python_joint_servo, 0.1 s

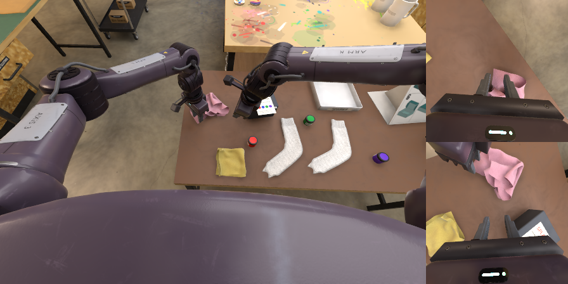R joints 96 31 -116 98 -50 -7 84, 537 -74 108, 26 20 -94, 92 -33 19, 33. L joints 73 18 -90 62 -76 -11 88, 552 90 34, 0 -4 -100, 71 70 -2, 30. Torso joints 748. Base. Camera 120 2 658, 45 2 -89, 5 -100 0
right.servo_j([1.680, 0.537, -2.016, 1.704, -0.880, -0.127, 1.458])
right.gripper.move(0.033)
left.servo_j([1.271, 0.307, -1.568, 1.086, -1.327, -0.188, 1.529])
left.gripper.move(0.030)
torso.move(0.748)
base.move(0.000, 0.000, 0.000)

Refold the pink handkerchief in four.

right.servo_j([1.683, 0.596, -2.007, 1.787, -0.868, -0.197, 1.521])
right.gripper.move(0.036)
left.servo_j([1.268, 0.258, -1.599, 1.017, -1.323, -0.193, 1.484])
